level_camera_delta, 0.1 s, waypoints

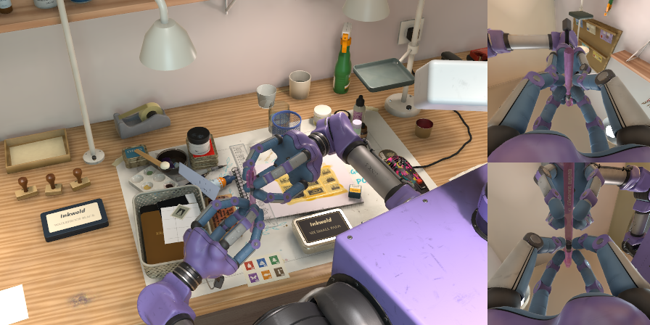R 10 925 1003, -71 -6 -70, 51 -73 -46, 20, tips 0 -20 178, 19 1 178, 1 20 178, -21 -2 178. L -3 981 987, 65 -29 70, -35 71 62, 15, tips 0 21 178, 21 -1 179, 6 -13 174, -12 6 174. Camera 1946, -1 65 76, 100 1 0

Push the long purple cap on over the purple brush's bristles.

R500500500500500500484t500506497i492498496m497492496r508502496 L501500499500500500507t500504499i504500499m500495500r495500500
